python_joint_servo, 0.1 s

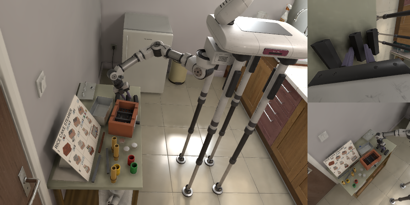R joints 48 92 -118 79 111 -90 114, 696 -123 28, -49 -2 -87, -87 -3 49, 30. Torso joints 666. Base. Camera 712 1255 1113, -12 -77 -62, -99 6 12
arm.servo_j([0.833, 1.600, -2.054, 1.377, 1.929, -1.573, 1.986])
arm.gripper.move(0.030)
torso.move(0.666)
base.move(0.000, 0.000, 0.000)

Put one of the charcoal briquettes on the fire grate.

arm.servo_j([0.836, 1.610, -2.048, 1.387, 1.931, -1.580, 1.983])
arm.gripper.move(0.027)
